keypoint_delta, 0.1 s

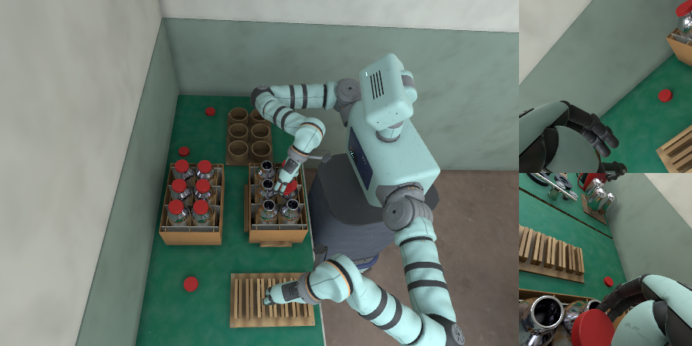R 133 833 483, 0 100 0, -65 0 -76, 40, tips 11 11 105, 20 63 105, 4 64 105. L 94 774 136, 0 100 -1, 98 0 20, 16, tips 12 -26 105, 20 -54 105, 5 -54 106. Base. Camera 1086, 5 84 54, 100 -6 0

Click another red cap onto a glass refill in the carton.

R525501470489499489512499509t504543483i498476493m500477492 L500500500496500499505500501t500500500i500500500m500500500 B500500500
